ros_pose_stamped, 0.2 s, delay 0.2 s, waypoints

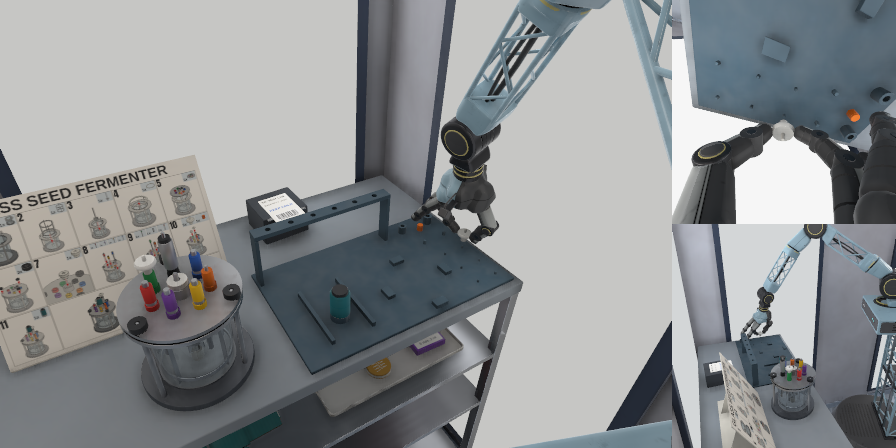R 797 -137 65, 18 -18 -97, 80 60 3, 27, tips 0 -27 176, 30 114 166, 0 23 178, -30 114 166. Camera 2 285 690, 81 -12 -58, -16 -99 -1
pose: {position: {x: 0.7972, y: -0.1366, z: 0.0653}, orientation: {x: 0.444, y: 0.887, z: -0.043, w: 0.123}}
gripper: {position: 0.0273}
thumb: {thumb_x: 0.0000, thumb_y: -0.0274, thumb_z: 0.1758}
index: {index_x: 0.0303, index_y: 0.1139, index_z: 0.1656}
middle: {middle_x: 0.0000, middle_y: 0.0232, middle_z: 0.1778}
ring: {ring_x: -0.0303, ring_y: 0.1139, ring_z: 0.1657}

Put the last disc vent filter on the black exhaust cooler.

pose: {position: {x: 0.7889, y: -0.1275, z: 0.1165}, orientation: {x: 0.444, y: 0.887, z: -0.043, w: 0.122}}
gripper: {position: 0.0127}
thumb: {thumb_x: 0.0000, thumb_y: -0.0199, thumb_z: 0.1736}
index: {index_x: 0.0303, index_y: 0.1060, index_z: 0.1706}
middle: {middle_x: 0.0000, middle_y: 0.0120, middle_z: 0.1737}
ring: {ring_x: -0.0303, ring_y: 0.1059, ring_z: 0.1707}
